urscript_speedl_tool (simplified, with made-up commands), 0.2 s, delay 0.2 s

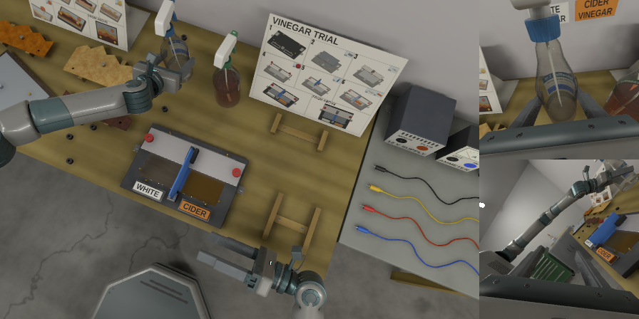R -75 792 8, -92 -1 38, 19 86 47, 84. L -193 859 577, 26 54 80, 95 0 -31, 81. Base. Camera 974, 0 96 28, 100 0 0

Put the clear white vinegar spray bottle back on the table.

right: speedl(in_tool([0.000, 0.000, 0.000, 0.00, 0.00, 0.00]), a=5)
right: rq_move(88)
left: speedl(in_tool([-0.058, 0.001, 0.040, 0.00, 0.00, 0.00]), a=5)
left: rq_move(101)
set_base([0.000, 0.000, 0.00])
